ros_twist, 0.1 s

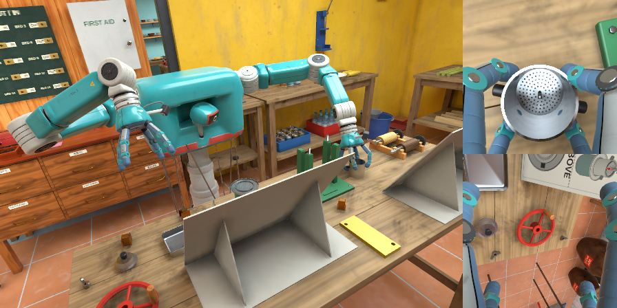R 474 -280 1094, 47 0 -88, 69 -62 37, 126, tips 0 -73 123, 72 0 123, 0 72 123, -72 0 123. L 522 443 838, 47 -13 -87, 43 -83 35, 55, tips 0 33 123, 33 0 123, 0 -35 123, -35 0 123. Base. Camera 1095 -339 1358, -82 38 -43, 47 88 -11

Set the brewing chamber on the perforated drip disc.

right_twist: {linear: {x: 0.000, y: 0.000, z: 0.000}, angular: {x: 0.00, y: 0.00, z: 0.00}}
right_gripper: {position: 0.126}
right_thumb: {thumb_x: 0.000, thumb_y: 0.000, thumb_z: 0.000}
right_index: {index_x: 0.000, index_y: 0.000, index_z: 0.000}
right_middle: {middle_x: 0.000, middle_y: 0.000, middle_z: 0.000}
right_ring: {ring_x: 0.000, ring_y: 0.000, ring_z: 0.000}
left_twist: {linear: {x: 0.000, y: 0.000, z: 0.031}, angular: {x: 0.00, y: 0.00, z: 0.00}}
left_gripper: {position: 0.039}
left_thumb: {thumb_x: 0.000, thumb_y: 0.000, thumb_z: 0.000}
left_index: {index_x: 0.000, index_y: 0.000, index_z: 0.000}
left_middle: {middle_x: 0.000, middle_y: 0.000, middle_z: 0.000}
left_ring: {ring_x: 0.000, ring_y: 0.000, ring_z: 0.000}
cmd_vel: {linear: {x: 0.000, y: 0.000}, angular: {z: 0.00}}
